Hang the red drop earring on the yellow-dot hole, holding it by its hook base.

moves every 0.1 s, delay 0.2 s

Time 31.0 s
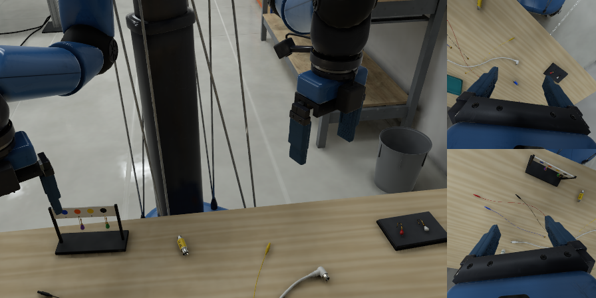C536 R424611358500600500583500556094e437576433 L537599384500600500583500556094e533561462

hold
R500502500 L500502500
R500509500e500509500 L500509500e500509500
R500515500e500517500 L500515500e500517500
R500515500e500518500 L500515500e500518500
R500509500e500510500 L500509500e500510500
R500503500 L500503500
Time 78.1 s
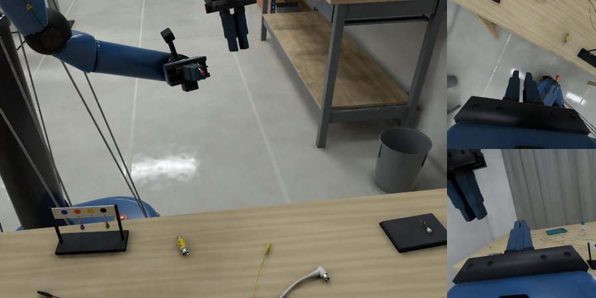C536 R486598452535465413408505461001e405580468 L507589460518594470408505461014e440567525

R501517500e500518500 L501518500e500518500
R501523500e501521501 L501524500e500522500
R500524500e503519502 L500524500e499521501
R500522500e502519501 L499522500e499520501
R500519500e500520500 L499519500e500520500
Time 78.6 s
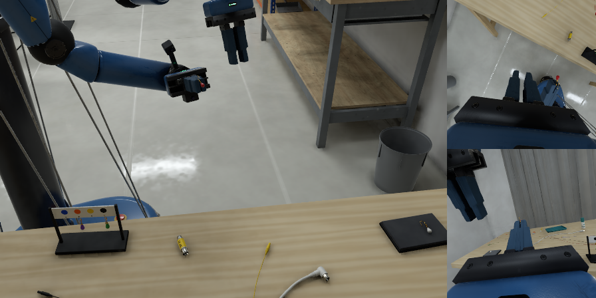C536 R486607452535465413408505461001e405586468 L507598460518594470408505461014e440573525

R499516500e498521499 L500516500e501519499
R499510500e496518498 L500509500e502515499
hold
hold
hold
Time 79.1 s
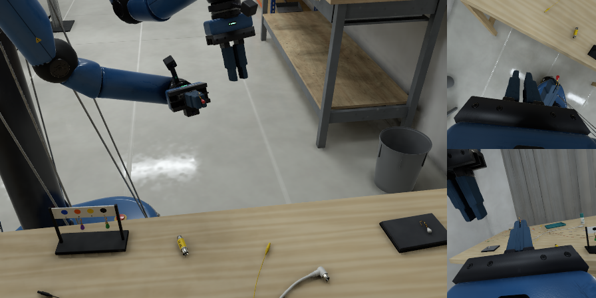C536 R486615452535465413408505461001e405597468 L507606460518594470408505461014e440584525

hold
hold
R495505494500501501500
R488510487501503501500
R480516478502504501500
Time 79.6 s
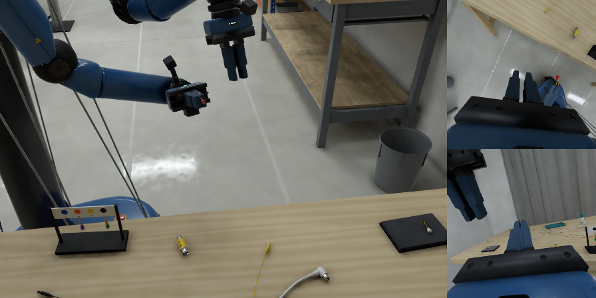C536 R486615452535465413408505461001e405597468 L507606460518594470408505461014e440584524

R473520473502505502500
R467522470502507502500
R465523469503508502500
R463522469503507502500
R462521470502507502500
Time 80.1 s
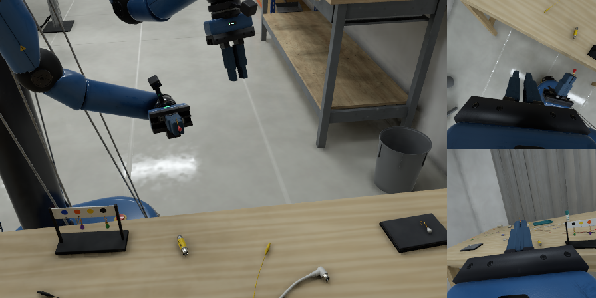C536 R474624440528469409405503469001e397600462 L507606459518594470408505461014e440584524

R460520472502508502500
R458518473502508502500
R458517473502508502500
R458516472502508502500
R463513472501507502500
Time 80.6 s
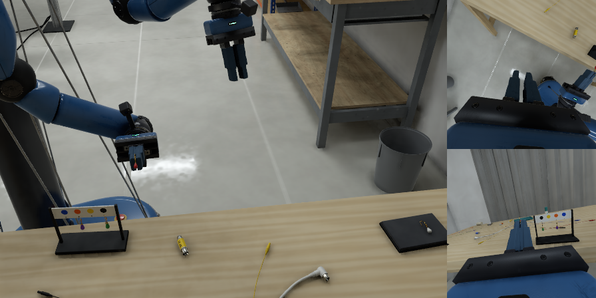C536 R449637422515474405401500485001e384602456 L507606460518594470408505461014e440584524

R471511473501506502500
R484507477
R496504483
R500502491
R501500497
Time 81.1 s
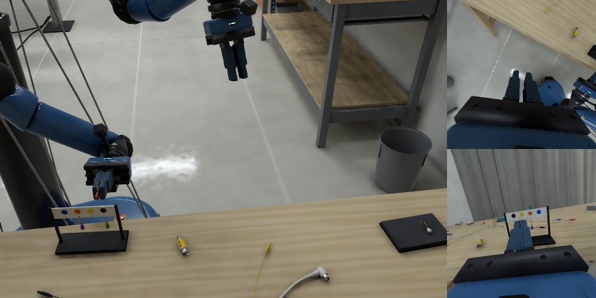C536 R434643408506476403400498494001e374602452 L506606459518594470408505461014e440584524

hold
hold
hold
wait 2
R500503493
R501507485
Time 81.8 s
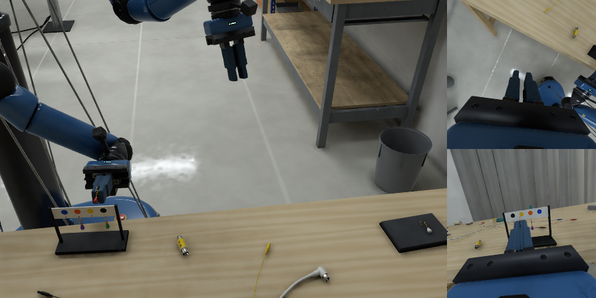C536 R435643406506476403400498494001e374602453 L507606459518594470408505461014e440584524

R501507483
R501506484
R501504487
R500502491500501500500
R500501494
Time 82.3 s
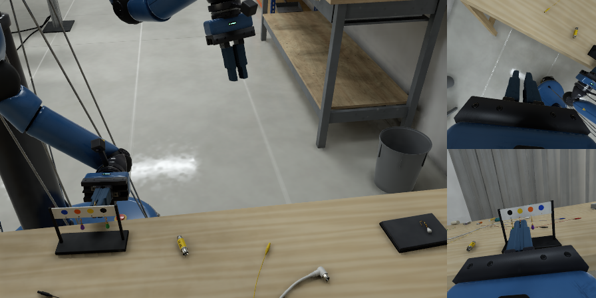C536 R435646398506476403400498494001e377602453 L507606459518594470408505461014e440584524

R500500495
R500500496
R500500497
hold
hold
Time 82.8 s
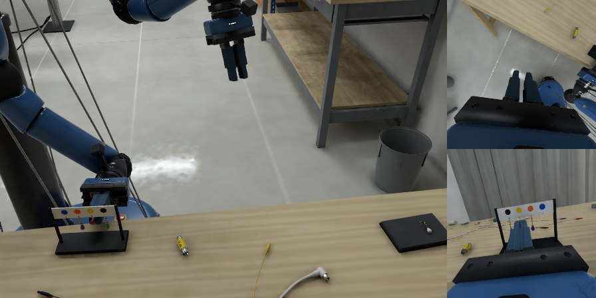C536 R435647395505476403400498495001e378602454 L507606460518594470408505461014e440584524

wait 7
R500499499
R500499498
R500500498
R500500498
R500500498
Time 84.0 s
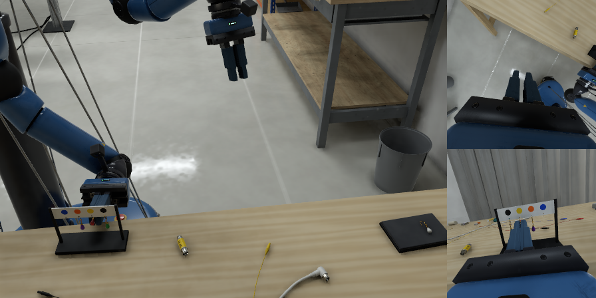C536 R435646394505476403400498495001e378602454 L507606460518594470408505461014e440584524

R500500498
R500500498501499500500
hold
R499500499500500500500
hold
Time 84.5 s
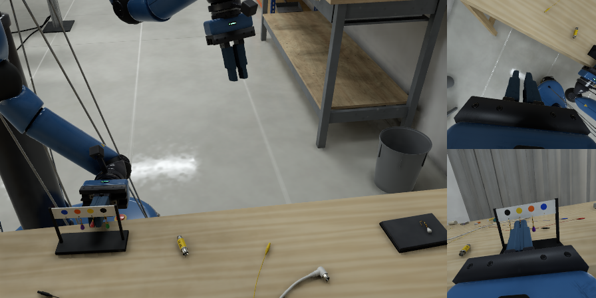C536 R435647393506477403400498494001e377602454 L507606460518594470408505461014e440584524

R500499500
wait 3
R500500500
R500500499
hold
R500500498
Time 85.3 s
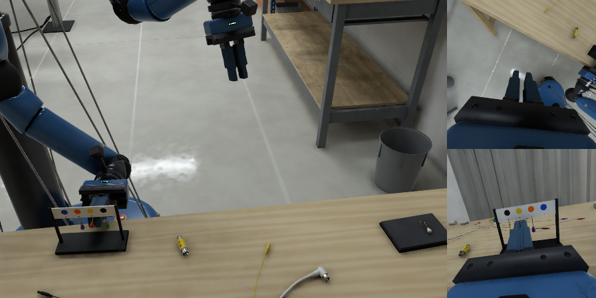C536 R435647393506477403400498495001e377602454 L507606460518594470408505461014e440584524

R500500497
R500500497
R500500498
R500500498
R500501498501500500500
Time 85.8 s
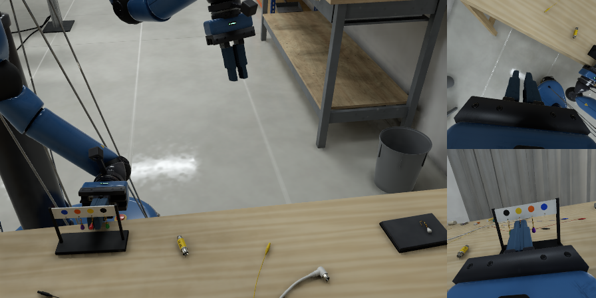C536 R435647392506477403400498495001e378602454 L507606460518594470408505461014e440584524

R500501498503500500500
R500500499507500500500
R500500501510500500500
R500500501511500501500
R500500501512500501500
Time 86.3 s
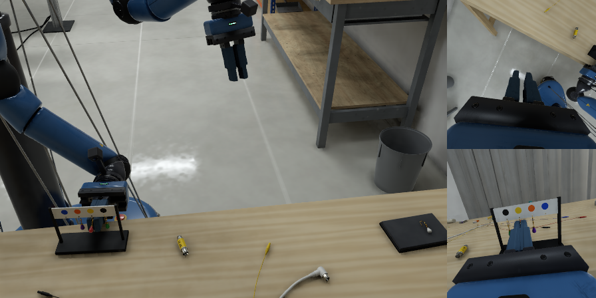C536 R435647391506482402400498495001e375602454 L507606459518594470408505461014e440584524

R500501502512500501500
R500500502512499500500
R499500502512500500500
R499500502512500501500
R500500502512500501500
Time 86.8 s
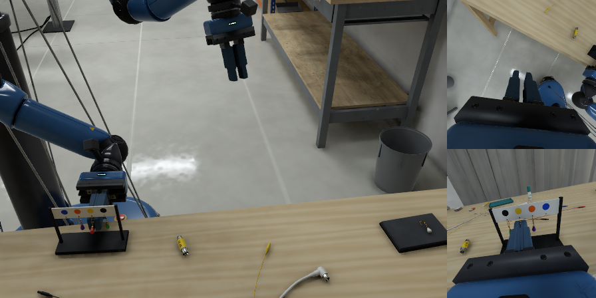C536 R435647392506505400400499494001e365601454 L507606460518594470408505461014e440584524

R500500502512500501500
R500499502512500500500
R499499501511500500500
R500500501511500501500
R500500502512500501500
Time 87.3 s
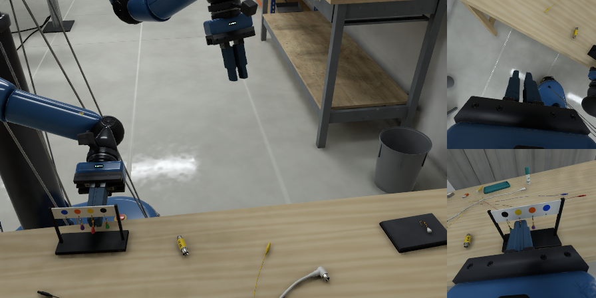C536 R435647393506528404400499494001e359599455 L507606460518594470408505461014e440584524

R500499502512500500500
R500499502512500500500
R500499501511500501500
R500499501510500501500
R500499501508500500500
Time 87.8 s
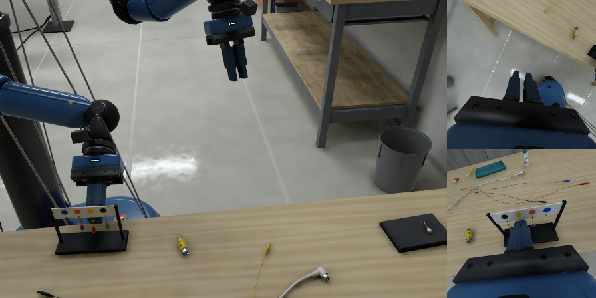C536 R435647394505549413400500493001e356599458 L507606460518594470408505461014e440584524

R500499501506500500500
hold
R500499500501500500500
hold
hold
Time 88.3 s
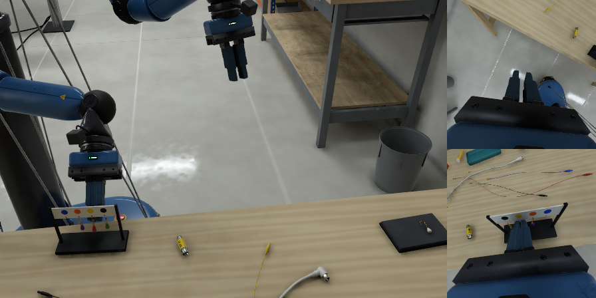C536 R435647394505560420400500493001e356598459 L507606459518594470408505461014e440584524

R500500500500500500510
R500500500500500500509
hold
hold
hold
hold
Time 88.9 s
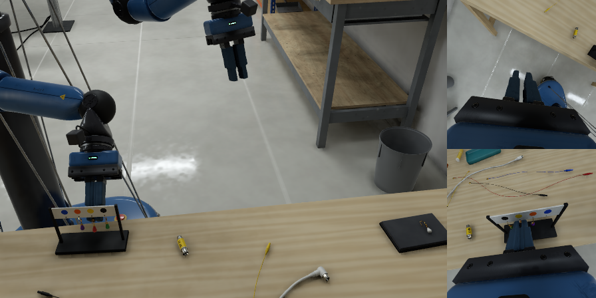C536 R435647394505561421400500493010e356598459 L507606460518594470408505461014e440584524

hold
hold
hold
hold
R499499501
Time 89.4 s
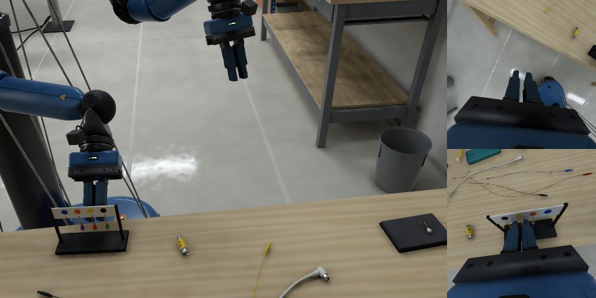C536 R435647394505561421400500493010e356598459 L507606460518594470408505461014e440584524

R499500505
R499501511
R498500518
R498498524
R498496526
R498495524
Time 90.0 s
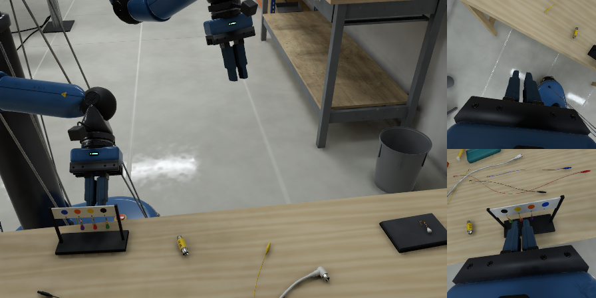C536 R435647399505561421400500493010e354598457 L507606459518594470408505461014e440584524

R499495519
R499497514
R499499508
R500499503
hold
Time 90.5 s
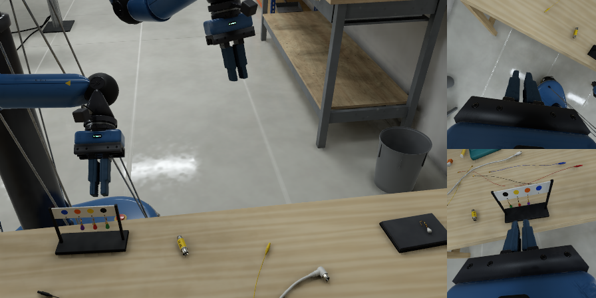C536 R434645410505561421400500493010e352598452 L507606460518594470408505461014e440584524

hold
hold
hold
hold
hold
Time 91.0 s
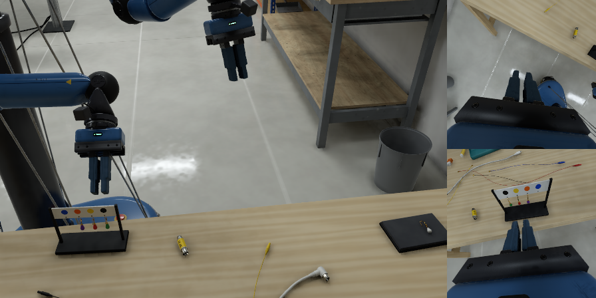C536 R434645411505561421400500493010e352598451 L507606460518594470408505461014e440584524

hold
hold
hold
hold
hold
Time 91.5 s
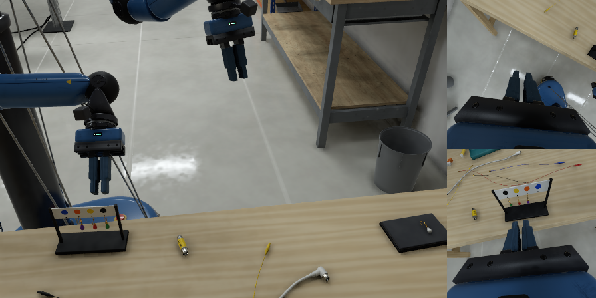C536 R434645411505561421400500493010e352598451 L507606460518594470408505461014e440584524

done
